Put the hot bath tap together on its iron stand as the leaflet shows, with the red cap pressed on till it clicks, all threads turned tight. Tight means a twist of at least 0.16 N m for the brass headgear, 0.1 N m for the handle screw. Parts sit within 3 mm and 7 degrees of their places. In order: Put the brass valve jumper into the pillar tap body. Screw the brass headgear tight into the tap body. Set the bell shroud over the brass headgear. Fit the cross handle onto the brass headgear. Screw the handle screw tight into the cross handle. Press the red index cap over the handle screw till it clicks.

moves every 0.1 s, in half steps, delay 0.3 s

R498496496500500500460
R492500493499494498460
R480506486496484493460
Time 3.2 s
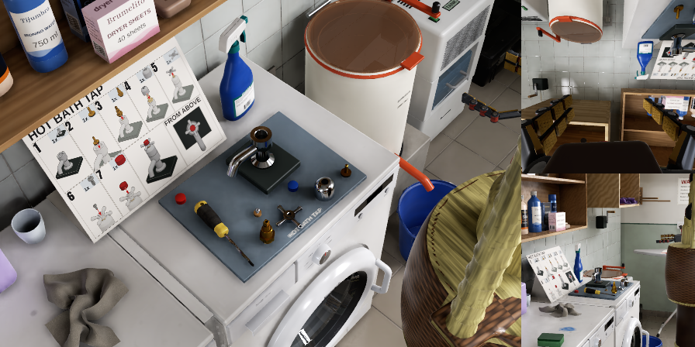C552 R605750500433510574427507433132e656639453

R465514479495474489500
R456518475494468487460
R450520471491466487460
R449522469490466485460
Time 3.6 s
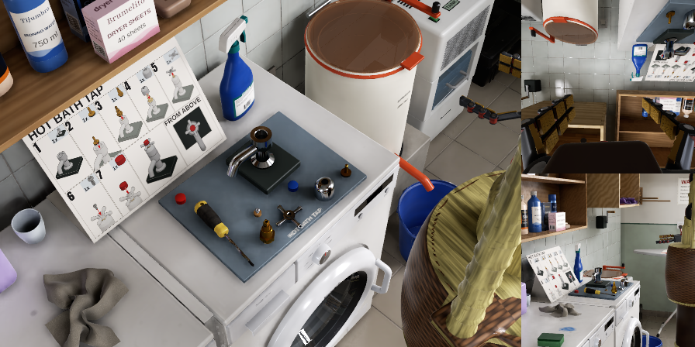C552 R602751498428514569432508427126e655639453

R450522467490464485460
R455520467493464486460
R460520468493464486460
R466518472494464483460
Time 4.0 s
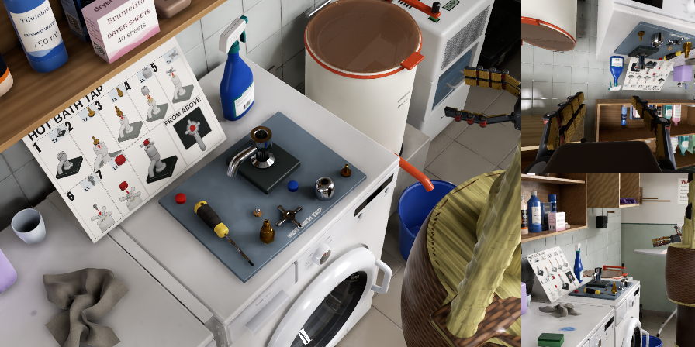C552 R593756494417523551449509414096e650636456

R472516476497464481467
R477514476499466480500
R479516475499466480500
R480516472499466480500
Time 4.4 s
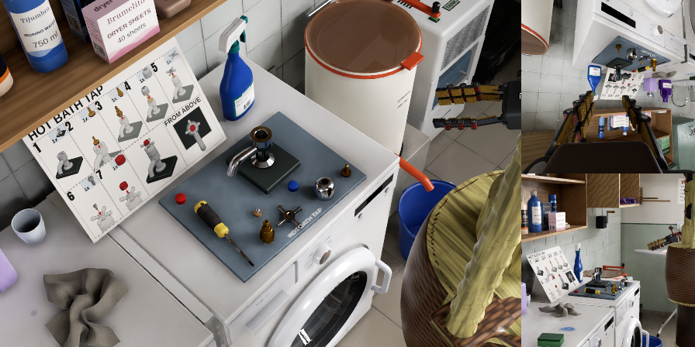C552 R584761487410537524478508403055e642633461

R479520470500466482500
R479522470500466482500
R481522474501466479500
R484518477504466480500
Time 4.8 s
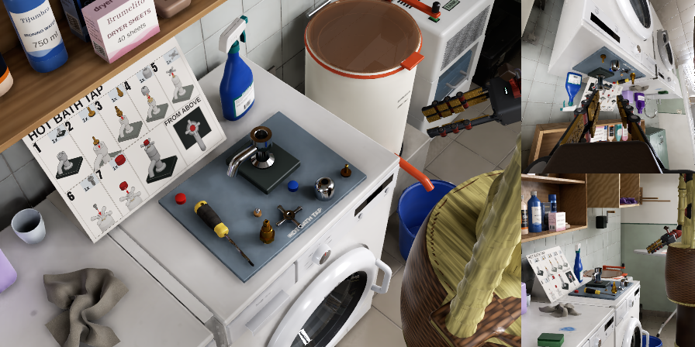C552 R580765483412548504500509400035e633629464

R489516481506466481500
R492514484508466480500
R494512487508466480500
R493514486509468482500
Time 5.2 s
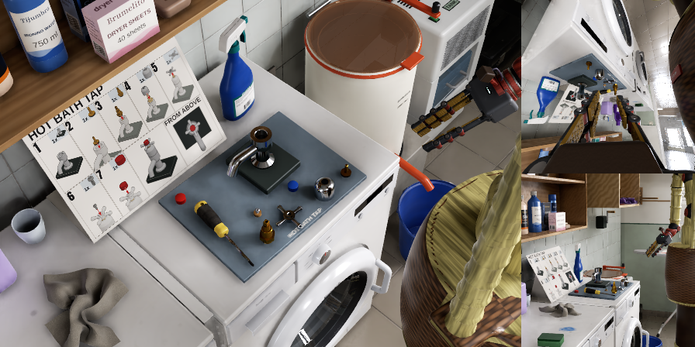C552 R576770478423561482529508405035e623627467

R494516487511468481500
R493516490510466479500
R492514493511466481500
R491514495512468483500
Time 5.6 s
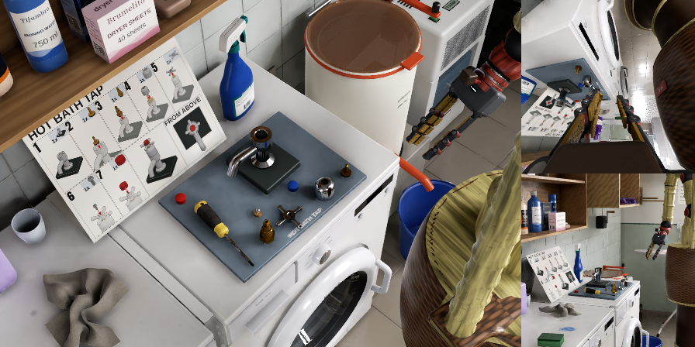C552 R574773476436571470549509413035e614625468

R494514496515468486500
R494512501518468487500
R494510501520468486500
R493508504520468486500
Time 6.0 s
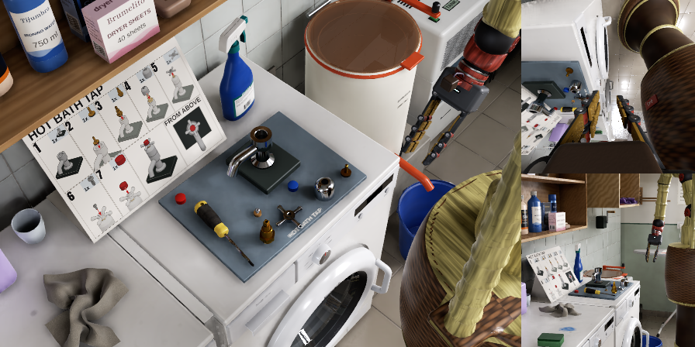C552 R572778475456582463572507431035e603622468

R493508504518468487500
R492508506518468487500
R489506510521470488500
R486506513522470491500
